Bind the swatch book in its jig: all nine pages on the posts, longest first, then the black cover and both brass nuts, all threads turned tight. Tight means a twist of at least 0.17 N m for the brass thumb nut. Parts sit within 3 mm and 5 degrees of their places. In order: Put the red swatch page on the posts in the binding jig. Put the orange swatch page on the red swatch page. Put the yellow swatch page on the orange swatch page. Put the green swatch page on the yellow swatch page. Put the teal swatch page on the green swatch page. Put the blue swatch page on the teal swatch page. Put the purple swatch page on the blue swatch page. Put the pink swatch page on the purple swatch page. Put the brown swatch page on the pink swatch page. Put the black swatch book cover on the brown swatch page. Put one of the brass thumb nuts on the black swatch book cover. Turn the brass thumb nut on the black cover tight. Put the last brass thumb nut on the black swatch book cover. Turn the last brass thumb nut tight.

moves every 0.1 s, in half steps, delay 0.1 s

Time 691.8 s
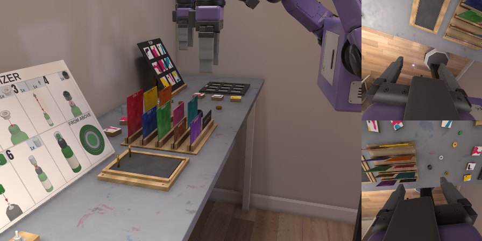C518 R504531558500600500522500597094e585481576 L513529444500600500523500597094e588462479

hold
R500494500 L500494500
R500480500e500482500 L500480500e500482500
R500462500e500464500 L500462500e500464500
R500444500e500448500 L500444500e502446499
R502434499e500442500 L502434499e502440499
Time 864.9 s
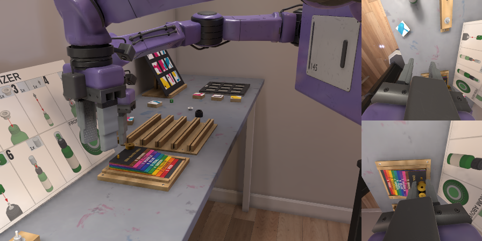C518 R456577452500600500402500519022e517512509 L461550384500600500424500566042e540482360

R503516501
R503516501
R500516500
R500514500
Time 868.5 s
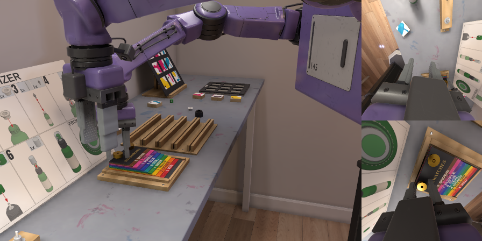C518 R457586451500600499593500537033e517507504 L461550384500600500424500566042e540482360

R499500503500352500500e501522513
R501500502498350501500
R500500500500348500500e499526513
R500500500501348502500
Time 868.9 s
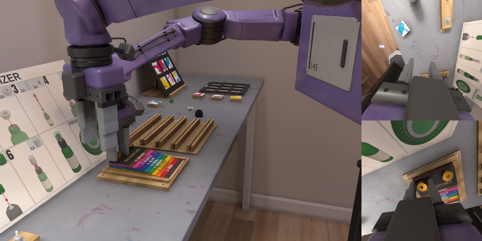C518 R457586451501600499537500593033e517510506 L461550384500600500424500566042e540482360

R501500502501348502500
R501500502500348500500e500522506
R501500502500348500500
R500500500500348500500
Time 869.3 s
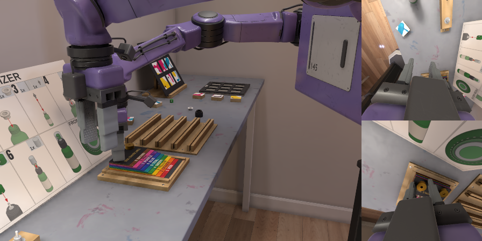C518 R457586452501600500456500590033e517513507 L461550384500600500424500566042e540482360

R498500501500348500500e502522504
R500500500500362500486
R500500500500438500500
R500500500500528500480e503498503
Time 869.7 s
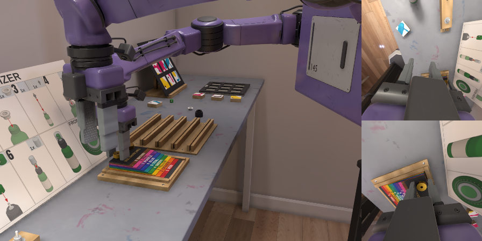C518 R456586452501600500407501538023e517516508 L461550384500600500424500566042e540482360

R500500500500602500500
R500500500500638500500
R500500500500650500500e498484494
R500500500500652500500
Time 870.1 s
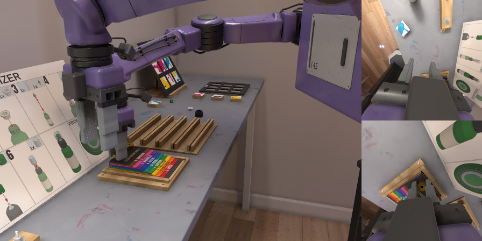C518 R457586452500600500446500584022e517513507 L461550384500600500424500566042e540481360

R500500500500652500500
R500500500500652500500e500480494
R500500500500652500500
R500500500500652500500
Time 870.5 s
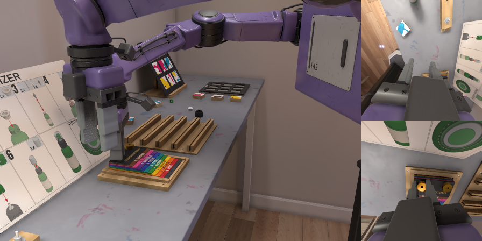C518 R456586451500600500526500597022e517510506 L461550384500600500424500566042e540482360

R500500500499654498500e501482493
R501500502499654498500
R501500502499654498500
R501500502500644500500e501480491
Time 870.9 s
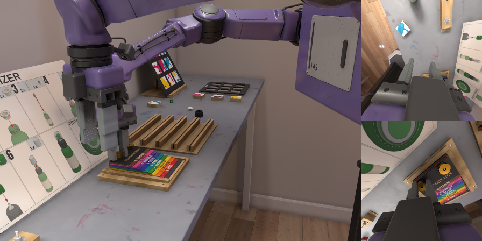C518 R456586451500600499589500546022e517507505 L461550384500600500424500566042e540482360

R500500500500606500500
hold
hold
R500500500500508500500
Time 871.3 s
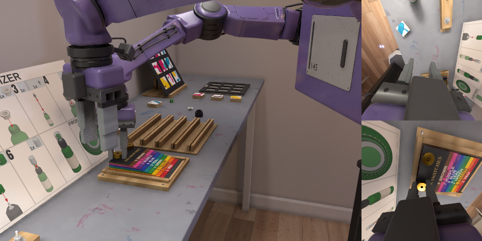C518 R456586451500600499600500502022e517505504 L461550384500600500424500566042e540482360

hold
hold
hold
R500500500500454500512
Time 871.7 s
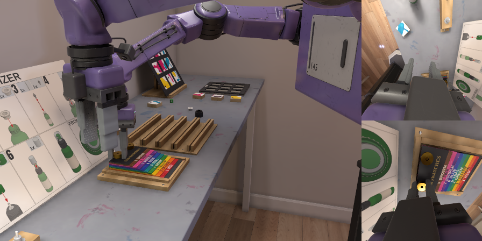C518 R456586451500600499600500501022e517505504 L461550384500600500424500566042e540482360

R500500500500408500500
R501500502500368500500e498520510
R501500502500354500500
R501500502501350502500e496524512
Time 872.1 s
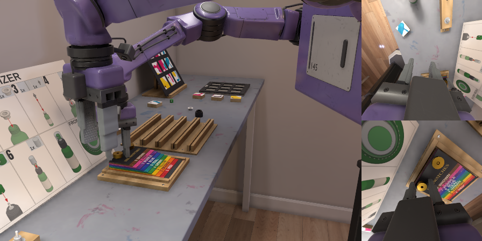C518 R456586452501600499584500554034e517507505 L461550384500600500424500566042e540482360

R500500500501348502500
R500500500500348500500e499524509
R500500500500348500500
R500500500500348500500e499526509 Le498502501
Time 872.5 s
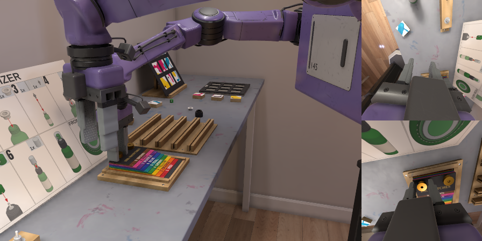C518 R456586452501600500517500599034e517511506 L461550384500600500424500566042e540482360

R500500500500346500500
R502500499500346500500
R500500500501348502500e500522504
R500500500500348500500
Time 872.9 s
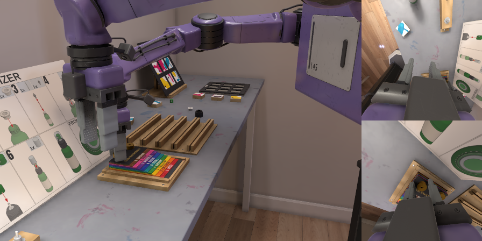C518 R456586452501600500438500579034e517514507 L461550384500600500424500566042e540482360

R500500500500364500486
R501500502500440500500
R500500500500530500482e500498500
R500500500500602500500
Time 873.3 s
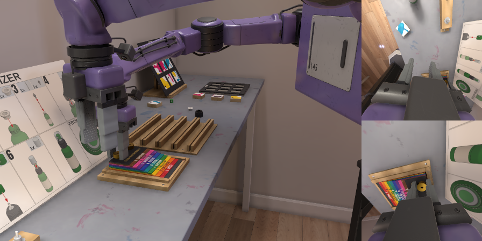C518 R456586452501600500410501543024e517515507 L461550384500600500424500566042e540482360

R500500500500638500500
R500500500500648500500e501480497
R500500500500652500500
R500500500500652500500e499482498
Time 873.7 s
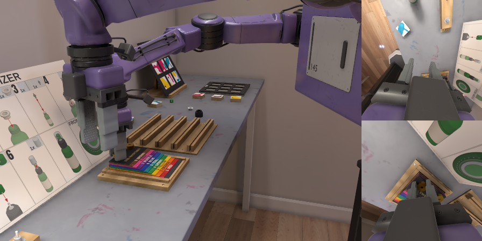C518 R456586452501600500465500594024e517513507 L461550384500600500424500566042e540482360

R502500499500652500500
R502500499500652500500e498486496
R502500499500652500500
R502500499500652500500
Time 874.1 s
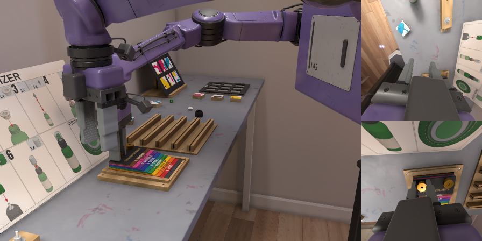C518 R456586452500600499545500589024e517510506 L461550384500600500424500566042e540482360

R500500500499652498500
R500500500499654498500e502480488
R500500500499638498510
R500500500500562500503
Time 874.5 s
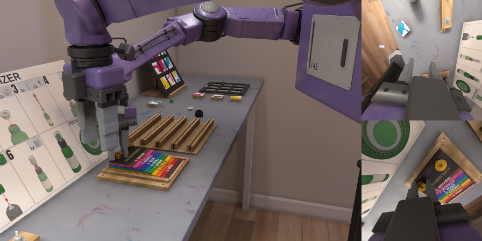C518 R457586452500600499596500528032e517506504 L461550384500600500424500566042e540482360

R500498500500470500500e500506504
R500498500500398500507
R501500502500362500500
R500500500500352500500e499524509
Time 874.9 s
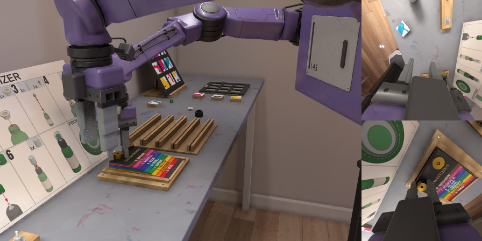C518 R457586451500600499584500554034e517507505 L461550384500600500424500566042e540482360

R500500500501348502500
R500500500500348500500e498526510
R499500503501348502500
R501500502500348500500
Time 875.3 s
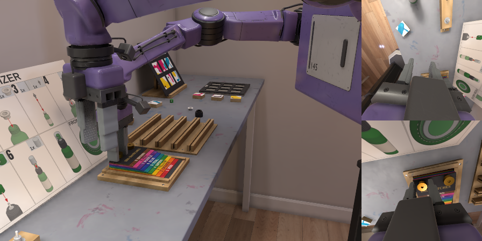C518 R456586452500600500517500599034e517511506 L461550384500600500424500566042e540482360

R500500500500348500500e500522506 Le500498500
R500500500500346500500
R500500500500348500500
R500500500501348502500e500522504
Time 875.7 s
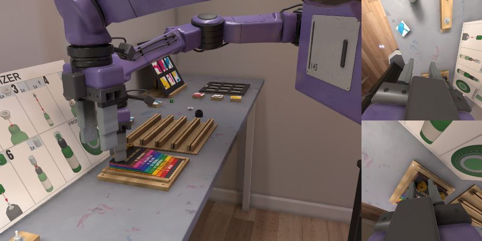C518 R456586452501600500438501579034e517514507 L461550384500600500424500566042e540482360

R500500500501356502500
R500500500500394500500
R500500500500438500500
hold
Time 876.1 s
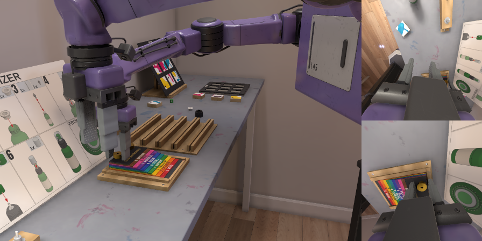C518 R456586452500600500403500526034e517516508 L461550384500600500424500566042e540482360

hold
hold
hold
R501500502500546500477
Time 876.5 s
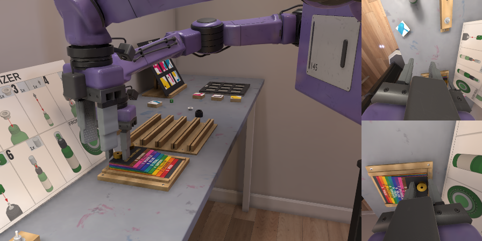C518 R456586451500600500403500522034e517517508 L461550384500600500424500566042e540482360

R501500502500592500500e501490502
R500498500500632500500
R500498500500648500500e498488496
R500498500500652500500
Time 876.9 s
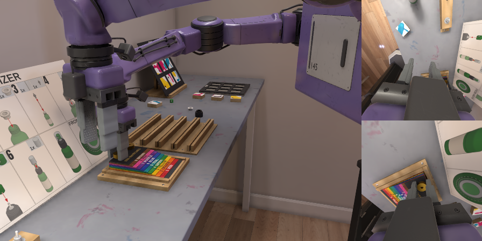C518 R456586452500600500430500571023e517514507 L461550384500600500424500566042e540482360

R500498500500652500500
R500498500500652500500e502478495
R500498500500652500500
R500498500500652500500e500484494
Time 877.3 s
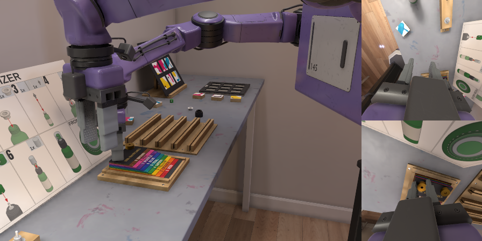C518 R456586452500600500505500600023e517511506 L461550384500600500424500566042e540482360

R500498500499652498500
R500498500499652498500
R500498500500652500500e500480489
R502498499500654500500
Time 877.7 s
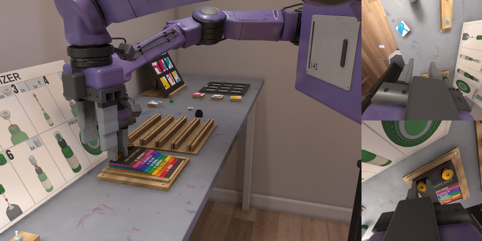C518 R456587452500600499577500564023e517508505 L461550384500600500424500566042e540482360

R502498499500638500510
R502498499500562500504
R500498500500470500500e499508503
R501500502500396500507
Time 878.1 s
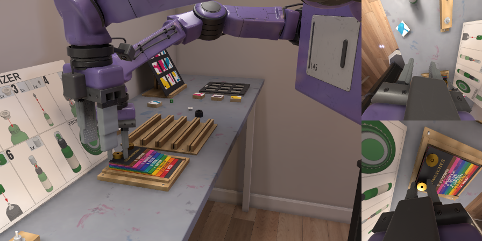C518 R457586451500600499598500522027e517506504 L461550384500600500424500566042e540482360

R499502503500362500500
R499502503500352500500e497526508
R500502500500350500500
R500500500501348502500
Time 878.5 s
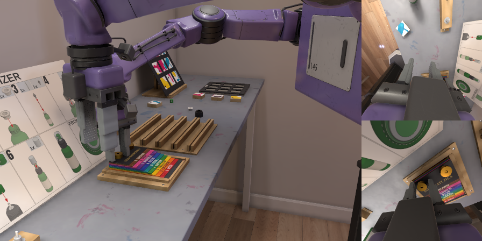C518 R456586452501600499555500583034e517510506 L461550384500600500424500566042e540482360

R500500500501348502500e499522509 Le502500499
R500500500501348502500
R500500500500348500500
R501500502500348500500e501524508
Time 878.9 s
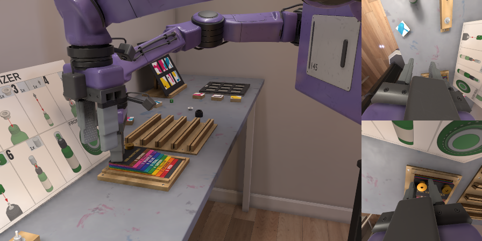C518 R456587452500600500476500597034e517513507 L461550384500600500424500566042e540482360

R500498500500348500500
R503500501500346500500
R500500500500362500486e504518505
R500500500500440500500
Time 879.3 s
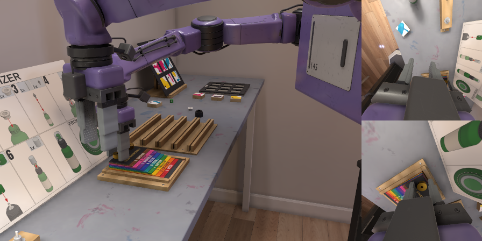C518 R456586452501600500412501548024e517516508 L461550384500600500424500566042e540482360

R500500500500530500487
R500500500500602500500e500486500
R500500500500638500500
R500500500500648500500e499484498
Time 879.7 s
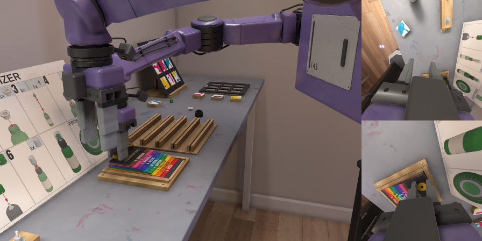C518 R457586452500600500430501572024e517515507 L461550384500600500424500566042e540482360

R500500500500652500500
R500500500500652500500e497484493
R500500500500652500500
R500500500499652498500
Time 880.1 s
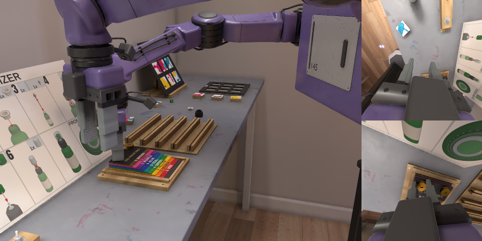C518 R457586451500600500505500600024e517512507 L461550384500600500424500566042e540482360

R500500500499652498500e501480493
R500500500499654498500
R500500500499654498500e501484491
R501500502499654498500
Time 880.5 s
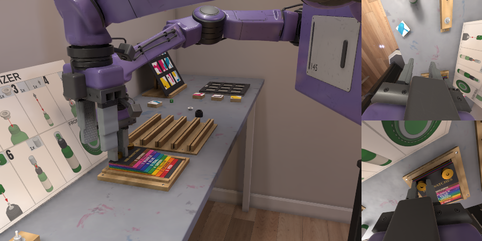C518 R456586451500600499577500563024e517508505 L461550384500600500424500566042e540482360

R501500502499644498500
R501500502502606499500
Re501494493
hold
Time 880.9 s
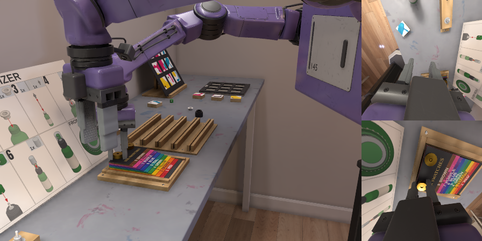C518 R456587451500600499600500504024e517505504 L461550384500600500424500566042e540482360

R501500502500508500500
hold
hold
hold
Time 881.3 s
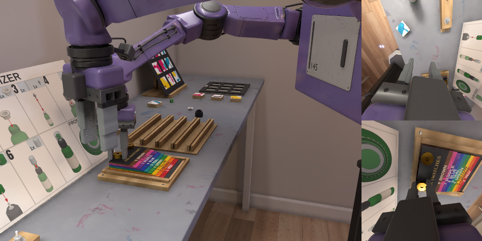C518 R456587452500600499600500501024e517505504 L461550384500600500424500566042e540482360

R500500500500454500510
R500500500500408500500e499516507
R500500500500368500500
R500500500500354500500
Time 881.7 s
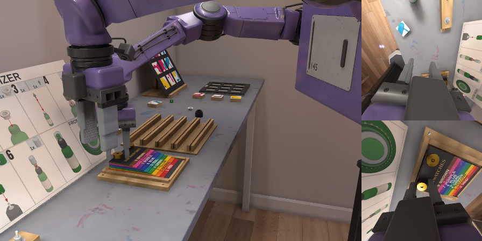C518 R457587452500600499593500536034e517507505 L461550384500600500424500566042e540482360

R500498500500348500500e498526510
R500500500500348500500
R500500500500348500500
R501500502501348502500e499522509 Le500500500
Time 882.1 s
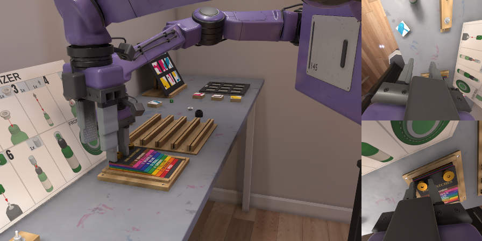C518 R456587452501600499537500593034e517511506 L461550384500600500424500566042e540482360

R500500500501348502500
R502500499500348500500
R500500500500348500500e503522507
R500500500500348500500
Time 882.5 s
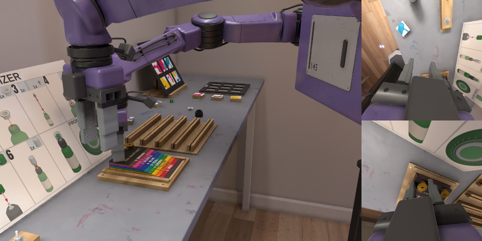C518 R456586452500600500456500590034e517513507 L461550384500600500424500566042e540482360

R500500500500348500500
R500500500500362500486e502518504
R501500502500440500500
R500500500500528500490
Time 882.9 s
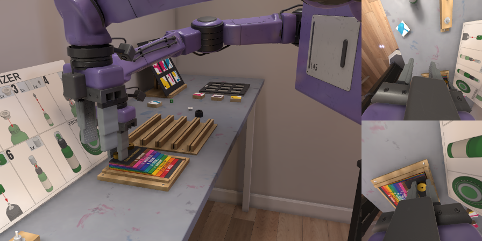C518 R456586452501600500408501538023e517516507 L461550384500600500424500566042e540482360

R500500500500602500490e499492498
R500500500500638500490
R500500500500650500500
R500500500500652500500e501478497
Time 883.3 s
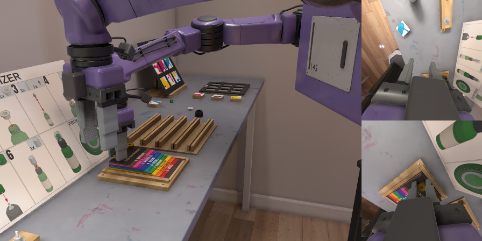C518 R456587452500600500446500584022e517514507 L461550384500600500424500566042e540482360

R500500500500652500500
R502500499500652500500e498484496
R502500499500652500500
R502500499499652498500
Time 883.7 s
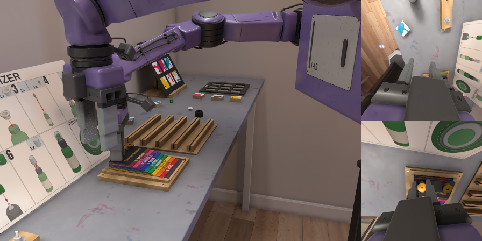C518 R456587452500600500526500597022e517511506 L461550384500600500424500566042e540482360

R502500499499652498500e501478491
R502500499499652498500
R500500500499652498500e500484489
R500500500499638498510
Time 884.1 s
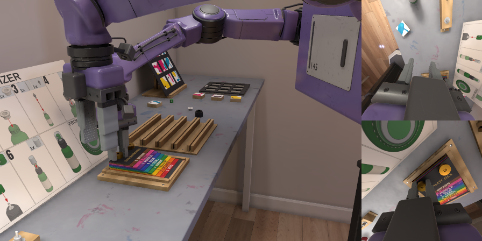C518 R457587452500600499589500546022e517507505 L461550384500600500424500566042e540482360

R499500498500562500505
R499498498500472500503
R500498500500398500500e499516509
R501500502500362500500
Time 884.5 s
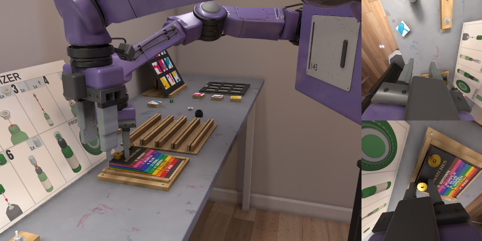C518 R456586451500600499593500537033e517507504 L461550384500600500424500566042e540482360

R501500502500350500500e499526513
R501500502500348500500
R498500501500348500500e499524509
R500500500500348500500
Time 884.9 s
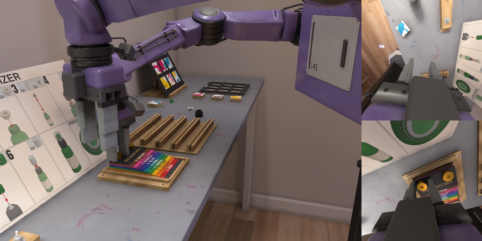C518 R457586452501600499537500593033e517510506 L461550384500600500424500566042e540482360

R500500500501348502500e499524509 Le499502498
R500500500501348502500
R501500502501348502500
R501500502500348500500e500524504
